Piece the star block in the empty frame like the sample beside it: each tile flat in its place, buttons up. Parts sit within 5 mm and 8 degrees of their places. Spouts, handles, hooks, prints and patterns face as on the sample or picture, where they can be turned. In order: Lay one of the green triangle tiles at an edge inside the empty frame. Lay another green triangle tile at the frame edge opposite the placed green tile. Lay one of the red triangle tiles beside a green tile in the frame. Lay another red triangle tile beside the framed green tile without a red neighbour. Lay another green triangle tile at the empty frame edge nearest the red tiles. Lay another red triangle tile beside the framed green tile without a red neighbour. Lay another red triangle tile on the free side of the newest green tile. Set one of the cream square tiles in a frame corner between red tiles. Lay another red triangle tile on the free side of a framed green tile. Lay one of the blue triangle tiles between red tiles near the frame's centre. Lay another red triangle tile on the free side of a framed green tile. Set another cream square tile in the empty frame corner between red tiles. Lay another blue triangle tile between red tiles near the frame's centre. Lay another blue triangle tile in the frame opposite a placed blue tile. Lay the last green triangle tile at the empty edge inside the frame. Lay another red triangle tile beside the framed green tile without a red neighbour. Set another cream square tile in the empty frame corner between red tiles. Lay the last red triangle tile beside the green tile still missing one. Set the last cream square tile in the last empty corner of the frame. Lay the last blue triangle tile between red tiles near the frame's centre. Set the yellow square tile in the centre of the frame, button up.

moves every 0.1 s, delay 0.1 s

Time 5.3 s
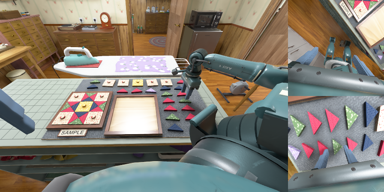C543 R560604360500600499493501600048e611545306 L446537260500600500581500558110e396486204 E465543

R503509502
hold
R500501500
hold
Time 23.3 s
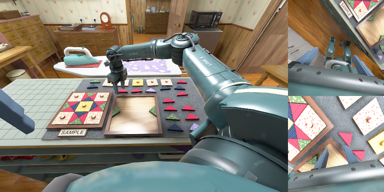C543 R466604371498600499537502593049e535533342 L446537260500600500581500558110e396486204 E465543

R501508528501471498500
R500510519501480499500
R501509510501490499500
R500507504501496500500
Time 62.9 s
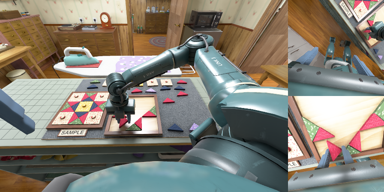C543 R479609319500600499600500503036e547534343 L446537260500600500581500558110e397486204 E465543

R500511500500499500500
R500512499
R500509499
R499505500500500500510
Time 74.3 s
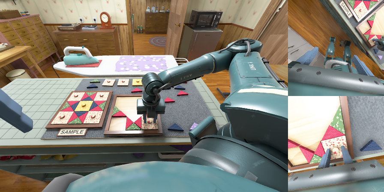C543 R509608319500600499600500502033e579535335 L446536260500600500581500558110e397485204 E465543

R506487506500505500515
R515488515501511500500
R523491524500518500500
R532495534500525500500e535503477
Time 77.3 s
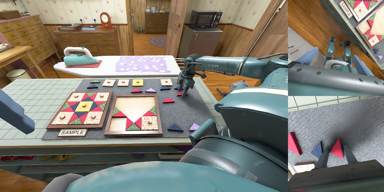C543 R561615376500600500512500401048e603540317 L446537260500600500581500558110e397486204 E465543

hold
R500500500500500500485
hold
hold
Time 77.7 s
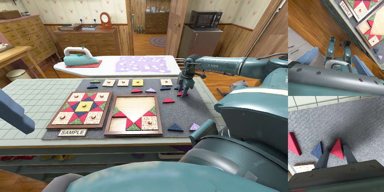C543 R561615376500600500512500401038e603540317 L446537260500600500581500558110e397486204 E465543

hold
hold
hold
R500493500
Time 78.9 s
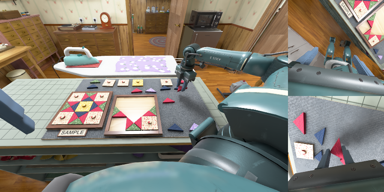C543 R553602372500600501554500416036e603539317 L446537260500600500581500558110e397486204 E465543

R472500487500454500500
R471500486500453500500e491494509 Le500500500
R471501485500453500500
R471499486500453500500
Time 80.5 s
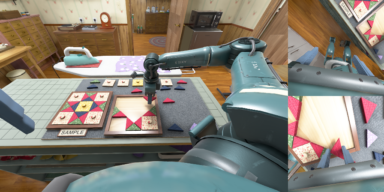C543 R508606350501600500502500600036e579534335 L446537260500600500581500558110e397486204 E465543

R498509499499496500500
R500505500500499500500
hold
R500500500
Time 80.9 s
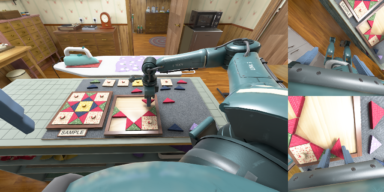C543 R508608349501600499497501600036e579535335 L446537260500600500581500558110e397486204 E465543

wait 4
R500504500
R500508500
R500511500
R500511500
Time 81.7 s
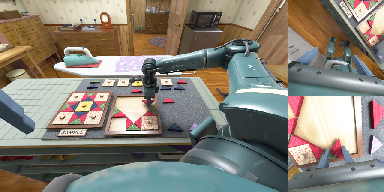C543 R508610349501600499498501600036e578536335 L446537260500600500581500558110e397486204 E465543

R500509500
R500505501500500500510
R500502500500500500508
R500501500
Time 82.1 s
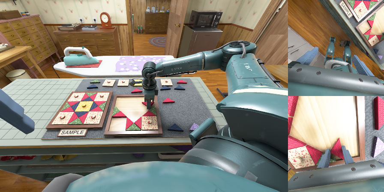C543 R508613349501600499498501600041e578537336 L446537260500600500581500558110e397486204 E465543

hold
hold
hold
R500497500493500500500
R500494499486500500500
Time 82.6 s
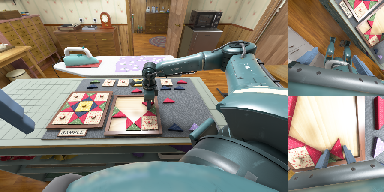C543 R508614349501600499498501600044e578537336 L446537260500600500581500558110e397486204 E465543

R499494498484500501500e493499503
R499497496487500501500e495498502
R500499494493500500500
R501499491
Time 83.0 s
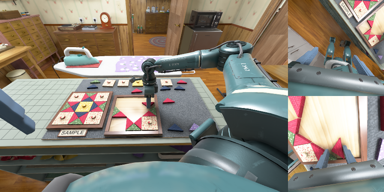C543 R507612348500598479498521598044e575537337 L446537260500600500581500558110e397486204 E465543

R500499490
R500500491
R500500492
R501500493
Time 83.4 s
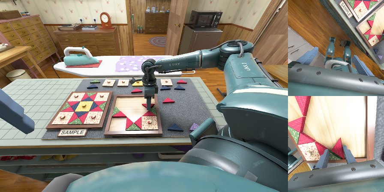C543 R508611345501597478498522597044e576537337 L446537260500600500581500558110e397486204 E465543

R501500494
R500500496
R500500498
hold
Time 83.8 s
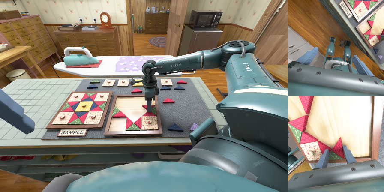C543 R508611342501597478498522597044e577537336 L446537260500600500581500558110e397486204 E465543

hold
R500496501
R500491503
R503487505
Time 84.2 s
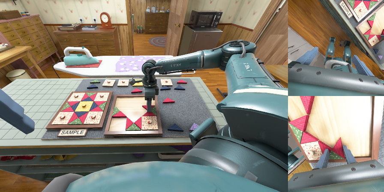C543 R508610342501597478498522597044e577536336 L446537260500600500581500558110e397486204 E465543

R507485506500501500505
R518486513502501500500
R528489523503502499500
R539494534505502499500
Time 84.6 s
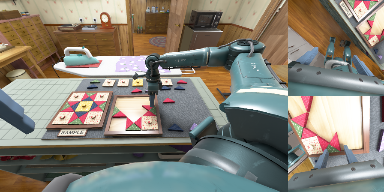C543 R515604348501598480500520598049e583535333 L446537260500600500581500558110e397486204 E465543

R546498542506503499500
R550500544506503500500
R551501545506503500500
R551501545506503499500e513500489
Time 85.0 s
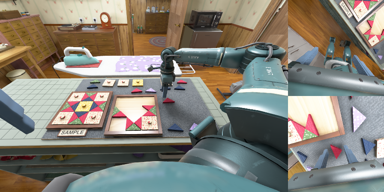C543 R535604367500599488504512599049e593537327 L446537260500600500581500558110e397486204 E465543

R550500545506503499500e508498493
R547502543506502499500
R543506539506502499500
R533508530505502500500
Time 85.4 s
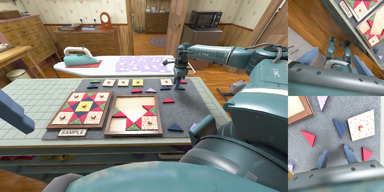C543 R555605385501600496508504600049e595537325 L446537260500600500581500558110e397486204 E465543

R522510521503501500500
R511509511
R503507504
R500504501
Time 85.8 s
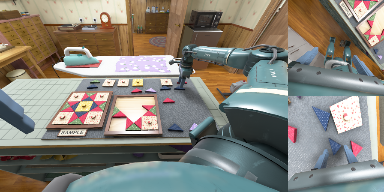C543 R561608391500600499508501600049e594538326 L446537260500600500581500558110e397486204 E465543

hold
hold
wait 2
R500504500
R499508500
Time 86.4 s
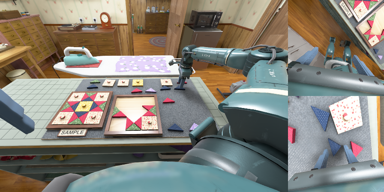C543 R561609391501600499508501600049e594538326 L446537260500600500581500558110e397486204 E465543

R499512500
R500514500501500500500
R500511500
R500508500
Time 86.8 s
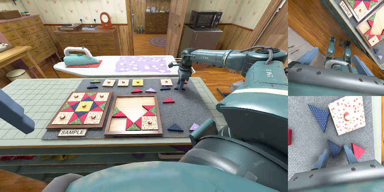C543 R561614391501600499508501600049e593539327 L446537260500600500581500558110e397486204 E465543

hold
hold
hold
R500500500500500500484
hold
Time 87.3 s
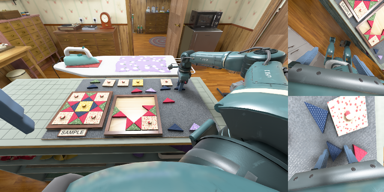C543 R561615391501600500508500600049e593539327 L446537260500600500581500558110e397486204 E465543

hold
hold
hold
hold
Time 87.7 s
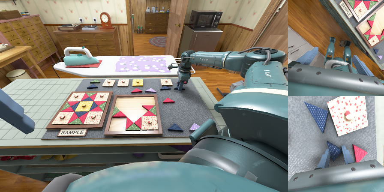C543 R561615391501600500508500600037e593539327 L446537260500600500581500558110e397486204 E465543

R500500500500500500496
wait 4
R501493500
R500485499
R499477498500501500500
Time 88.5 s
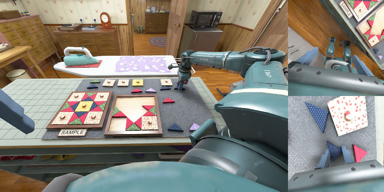C543 R561613391501600500508500600036e594539326 L446537260500600500581500558110e397486204 E465543

R496473496500503500500
R487475489499509500500
R476481481499516499500
R462491471500524499500
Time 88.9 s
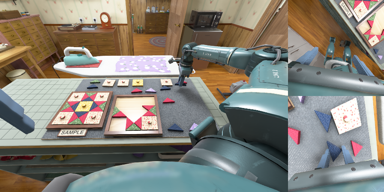C543 R559604389500600500515500599036e595537325 L446537260500600500581500558110e397486204 E465543

R452497462500531500500
R447500457500534501500e495496503
R445501456500536501500e490494508
R444500456500537500500e485495512
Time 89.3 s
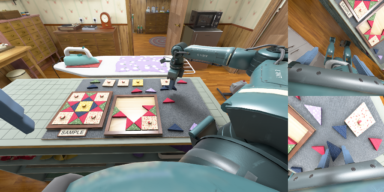C543 R537602371501600500558499581036e594536326 L446537260500600500581500558110e397486204 E465543

R444501455499537500500e478494516
R444500455499537501500
R445499455500536501500
R450499459500533500500
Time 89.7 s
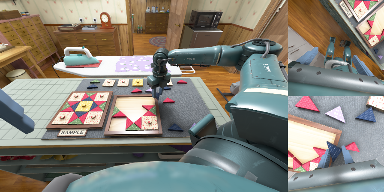C543 R514601352501600500591499540036e583533333 L446537260500600500581500558110e397485204 E465543

R457499465499529500500
R469499476499521501500
R481499485500513501500
R492499493500507500500e491496503
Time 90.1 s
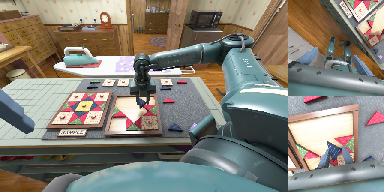C543 R498601339501600500600499505036e571532338 L446537260500600500581500558110e397485204 E465543

Re496497501
hold
hold
hold
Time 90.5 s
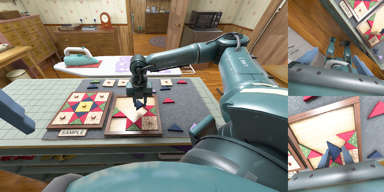C543 R497601338501600500600499501036e570532339 L446537260500600500581500558110e397486204 E465543

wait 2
R500506501
R500513501501501501500
R500520501
R500523500500501500500
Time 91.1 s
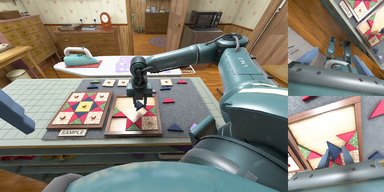C543 R497604338500600500600500501036e570533339 L446537260500600500581500558110e397486204 E465543

R500521500
R500516500
R500510500
R500506500500500500510
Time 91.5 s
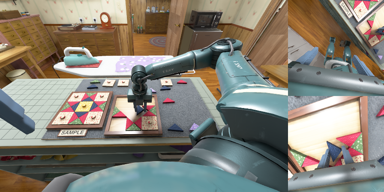C543 R497612338501600500600499500036e569536339 L446537260500600500581500558110e397486204 E465543

R500502501500500500508
hold
R500500500
hold
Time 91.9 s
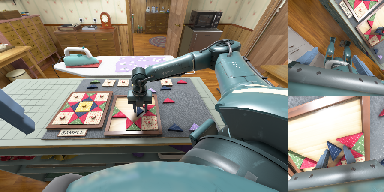C543 R497614338501600500600499500044e568537339 L446537260500600500581500558110e397486204 E465543

hold
R500497500500499493500
R500495500500498486500e473491507
R501495499500498485500e470489506
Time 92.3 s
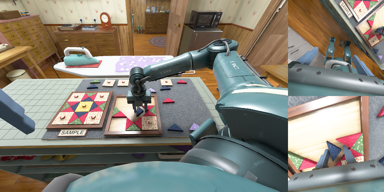C543 R497613338507600500600493501044e566536340 L446537260500600500581500558110e396486204 E465543

R503496499500499487500e478494504 Le499501501
R507497500500500492500
R509500500
R511501500
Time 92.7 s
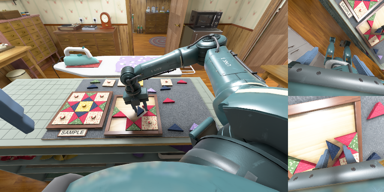C543 R499611338522597501597478502044e557533342 L446537260500600500581500558110e396486204 E465543

R510500499
R509500500
R508500501
R506500500
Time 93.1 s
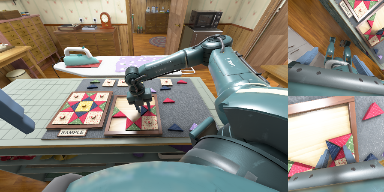C543 R503611338522598500597478502044e561534341 L446537260500600500581500558110e396486204 E465543

R504500500
R502500500
hold
hold
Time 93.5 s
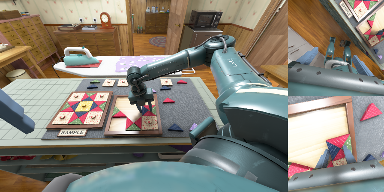C543 R504611338522597500597478502044e563534341 L446537260500600500581500558110e396486204 E465543

R499496500
R498491500
R500487503500502501500
R506485507501504501505
R517486516502510501500
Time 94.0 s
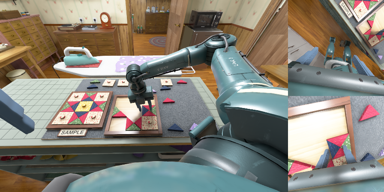C543 R504608339522598500598478501044e564533340 L446537260500600500581500558110e396486204 E465543

R526489525503517502500
R535495536504524503500
R541499543505528504500e537503484
R544500546505530504500e534502483
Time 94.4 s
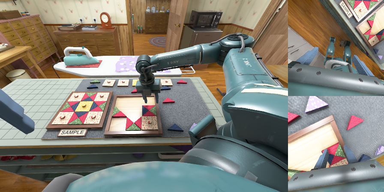C543 R514604349519598500596482478049e576532337 L446537260500600500581500558110e396486204 E465543

R544500547505531504500
R545500547505531504500
R544499547504531504500
R544500547503531504500
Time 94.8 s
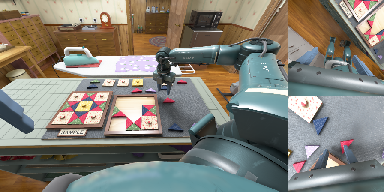C543 R533603369512599500577490437049e588534330 L446537260500600500581500558110e396486204 E465543

R544500547503531504500
R544500547503531504500
R542500546502531504500e490500507
R540503544502529503500e484499510
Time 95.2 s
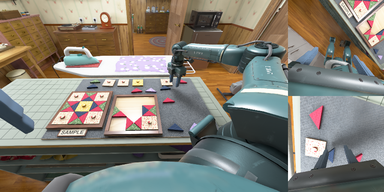C543 R551603389506600499541497409049e590536329 L446537260500600500581500558110e396486204 E465543

R536505541502526503500
R528509531501520502500
R518511522501514502500
R508510512501507501500
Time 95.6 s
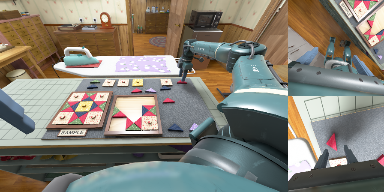C543 R567606406501600499504499400049e582537334 L446537260500600500581500558110e396486204 E465543

R502507505500502500500
hold
hold
hold
